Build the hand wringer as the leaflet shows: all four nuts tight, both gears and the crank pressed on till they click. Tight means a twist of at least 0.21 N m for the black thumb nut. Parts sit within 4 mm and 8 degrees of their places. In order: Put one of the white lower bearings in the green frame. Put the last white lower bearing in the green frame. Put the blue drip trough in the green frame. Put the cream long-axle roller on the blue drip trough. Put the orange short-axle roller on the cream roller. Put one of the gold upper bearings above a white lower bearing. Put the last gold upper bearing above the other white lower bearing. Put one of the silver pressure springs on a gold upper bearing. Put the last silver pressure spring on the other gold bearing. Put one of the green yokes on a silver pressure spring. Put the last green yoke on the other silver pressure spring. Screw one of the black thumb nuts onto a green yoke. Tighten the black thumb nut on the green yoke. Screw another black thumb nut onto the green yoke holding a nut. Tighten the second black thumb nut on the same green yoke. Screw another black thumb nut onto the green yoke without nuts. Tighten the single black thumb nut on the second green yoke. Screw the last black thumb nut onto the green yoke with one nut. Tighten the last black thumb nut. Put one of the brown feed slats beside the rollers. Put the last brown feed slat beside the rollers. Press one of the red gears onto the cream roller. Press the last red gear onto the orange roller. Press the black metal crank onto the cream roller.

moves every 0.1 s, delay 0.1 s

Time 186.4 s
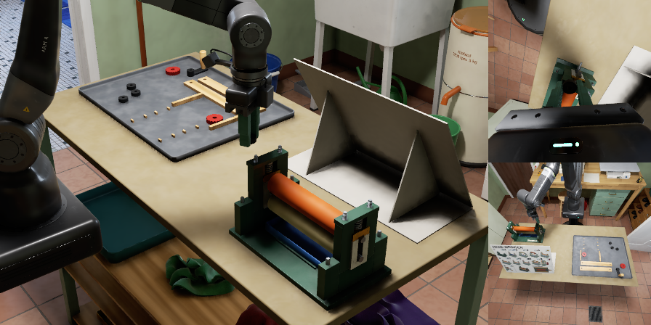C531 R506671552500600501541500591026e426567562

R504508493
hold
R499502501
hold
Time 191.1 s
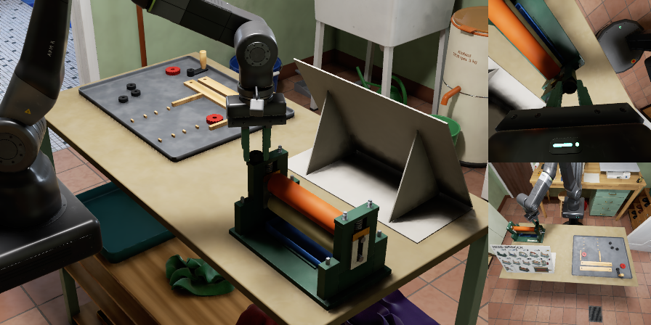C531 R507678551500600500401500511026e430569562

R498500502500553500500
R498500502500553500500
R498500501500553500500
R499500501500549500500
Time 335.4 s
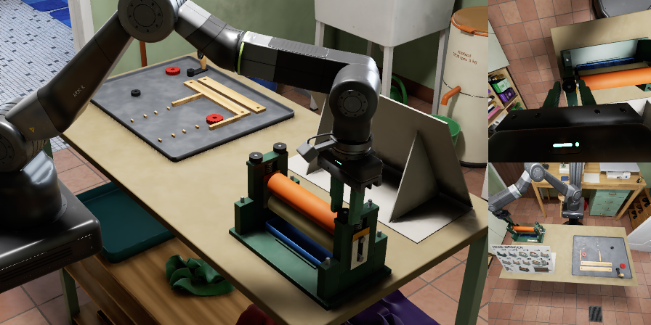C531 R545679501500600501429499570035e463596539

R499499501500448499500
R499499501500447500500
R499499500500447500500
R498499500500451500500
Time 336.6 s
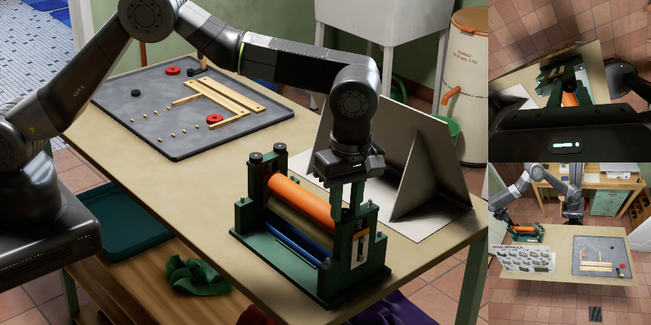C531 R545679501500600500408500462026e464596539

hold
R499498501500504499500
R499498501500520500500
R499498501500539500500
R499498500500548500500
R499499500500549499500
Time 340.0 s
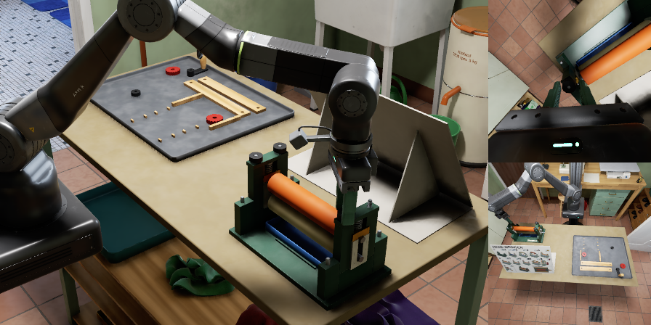C531 R545678501500600500490500599035e463595539

R488462518500490499500
R480468532500484500500
R473480542500481500500
R471492546500481500500
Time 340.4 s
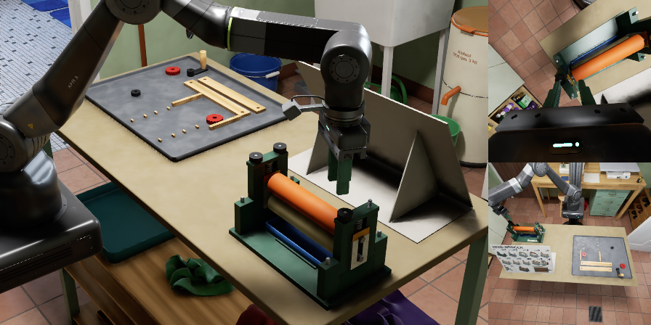C531 R539664511500600500472500596035e453584546

R470500548500482500500
R470504548501482500503
R470507548501481501500
R470508548500481501500
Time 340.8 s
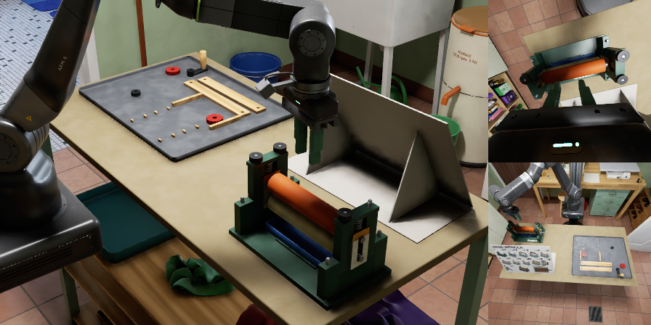C531 R527665532500600500446500584035e441575556

R470509548500482500500
R470510547501482500500
R470510547501482500500
R471510547500481500500
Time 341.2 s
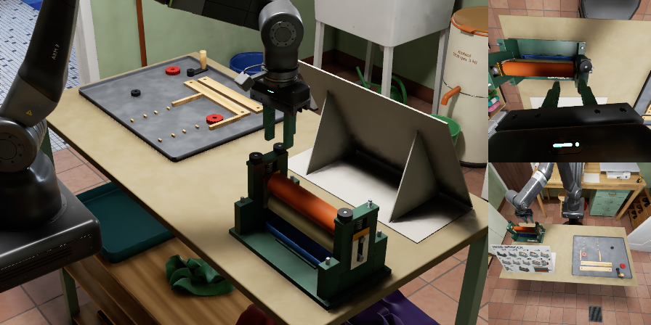C531 R515669553500600500425500566038e431570564

R470510547500481500500
R470511547500482500500
R470510547501482500500
R471510547501482500503
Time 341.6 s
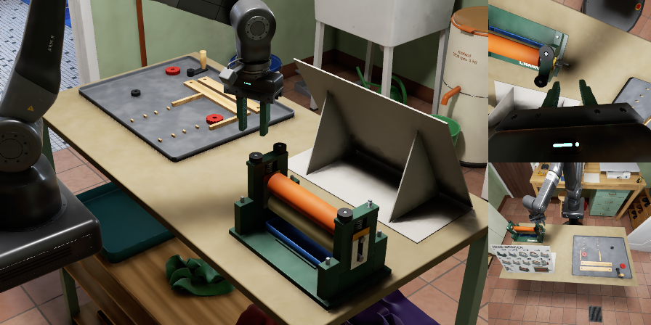C531 R503674574500600499409500542038e423567570

R471510547501482500500
R471511547500481501500
R471510547500481500500
R471510547501482500500
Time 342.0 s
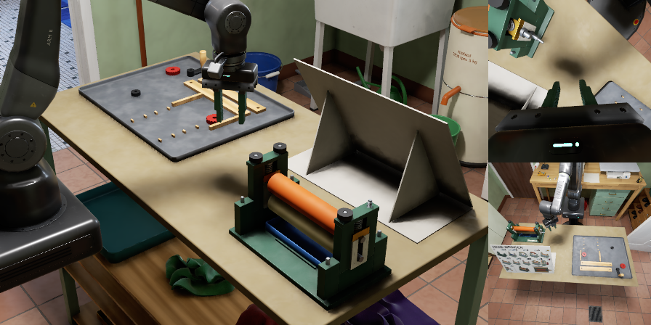C531 R491679595500600499401500515041e418566577

R470510547501482500500
R471511547501482500500
R471511547500481501500
R471511547500481501500
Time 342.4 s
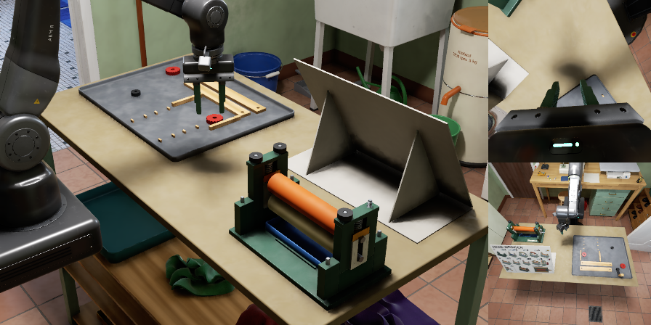C531 R479684616500600499401500487041e415567585

R471511547501482500500
R471510547501482500503
R472510547501481500500
R472511547501481501500
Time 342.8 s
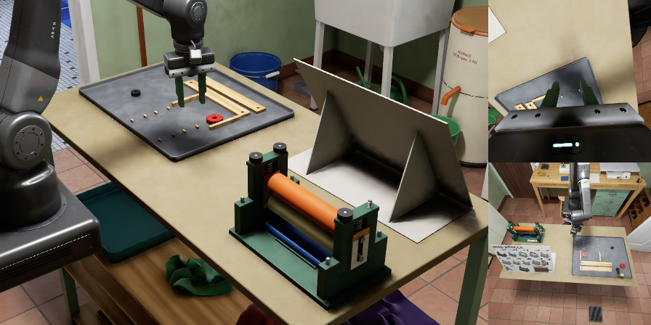C531 R467689637500600499408500460041e412569596

R471511547501482501500
R471510547501482500500
R472510546501482500500
R472511546500481500500
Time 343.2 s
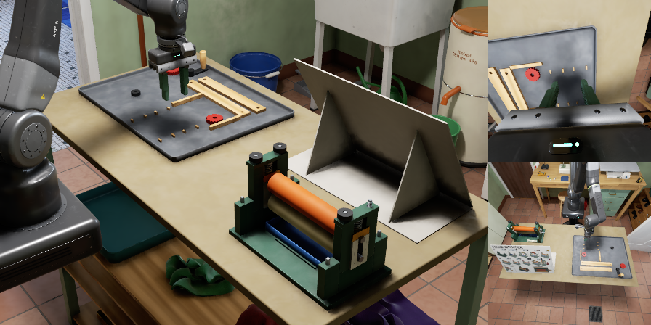C531 R455694658500600500423500436044e409574608

R472511546500481500500
R471510547501482501500
R471510546501482501500
R472511546501482500500
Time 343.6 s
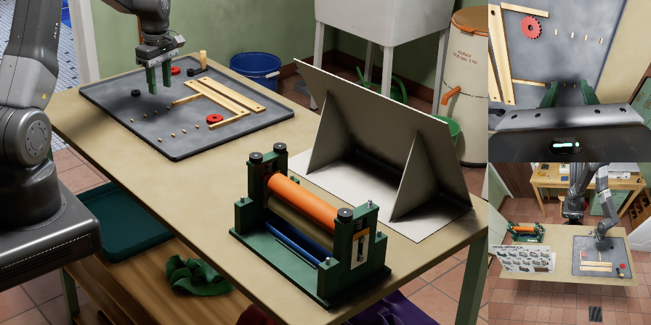C531 R443699679500600499444500417044e405581621

R472512546501481500500
R472512546501481500503
R472513544501482500500
R474513541501483501500
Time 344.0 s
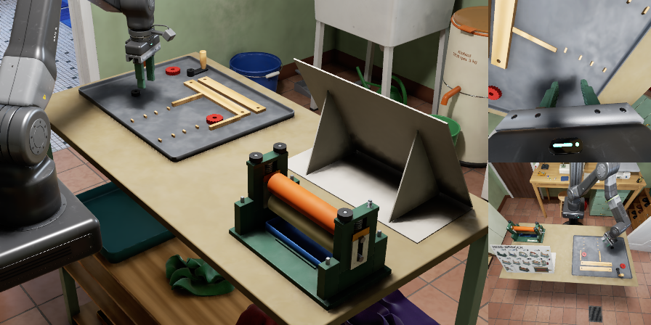C531 R431704700501600500470500405044e400591634

R479513534500486501500
R485513525500489500500
R491512513501493500500
R497510503
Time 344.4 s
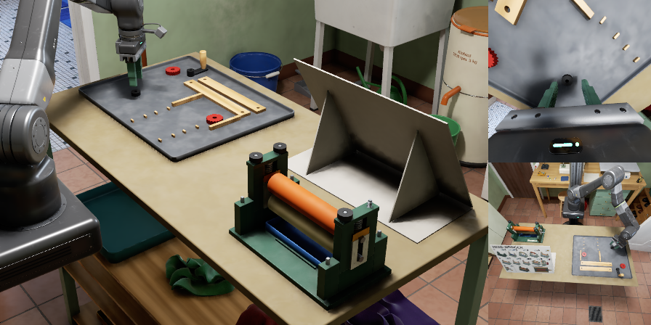C531 R423711714500600499489499401047e397600643

R500505499
hold
hold
hold
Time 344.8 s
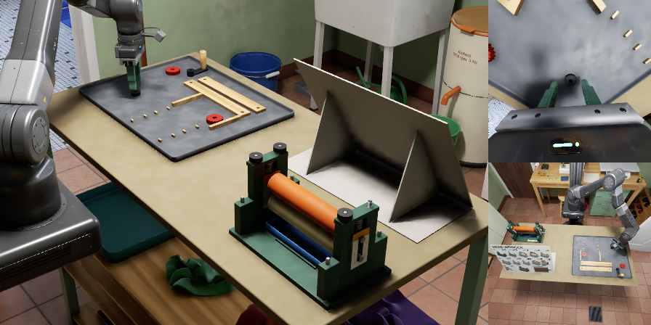C531 R423713715500600500490500401047e397601643

hold
hold
R501499497
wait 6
R500510498
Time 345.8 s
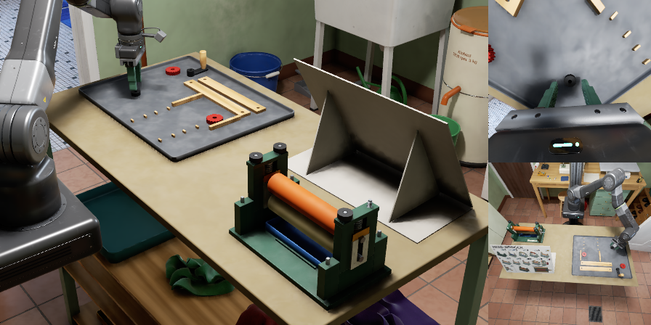C531 R423713714500600500490500401047e397601643

R499520499
R499518499
R500509499
R500503498
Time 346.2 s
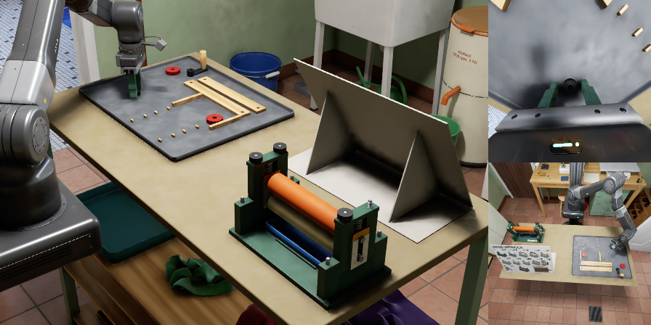C531 R423720714500600500490500401047e397604646

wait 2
R500499499500500500460
R500499499500500500460
R500499499500500500460
R500499499500500500460
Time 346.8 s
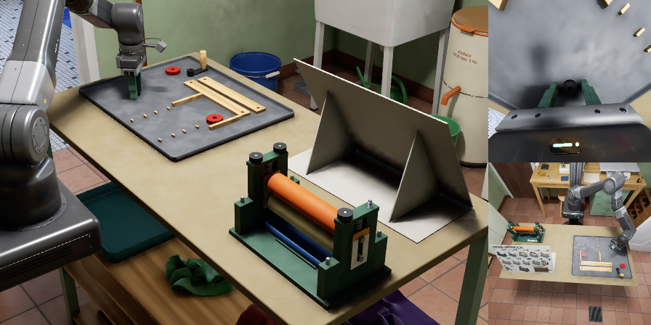C531 R423720714500600500490500401030e397604646

hold
hold
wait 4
R504486492500497500500
R509475484500493500500
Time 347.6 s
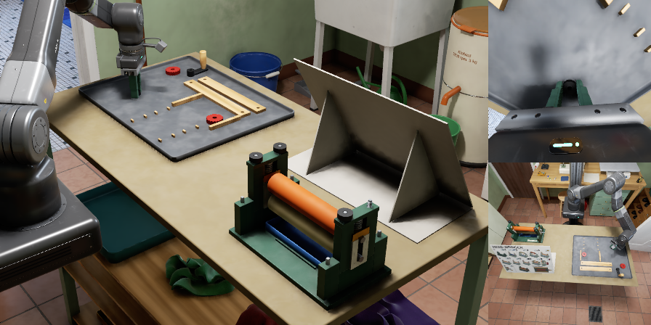C531 R423720714500600500491500400026e397603645

R518473472501489500500
R526478462500486500500
R530481456500484500500
R530483455499484500500
